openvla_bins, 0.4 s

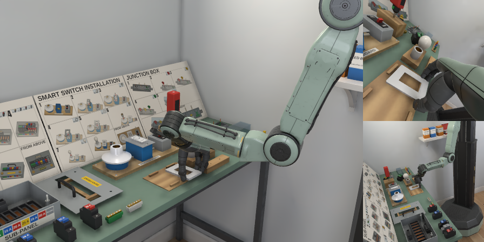R 37 182 1483, -2 92 39, 66 -28 70, 68, tips 19 13 149, 31 99 150, 9 100 150, -13 49 73. Base. Camera 1518, 2 -94 -35

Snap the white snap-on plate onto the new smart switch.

128 126 127 128 128 128 153 127 115 129 129 135 128 128 135 129 128 128 128 128 128 128
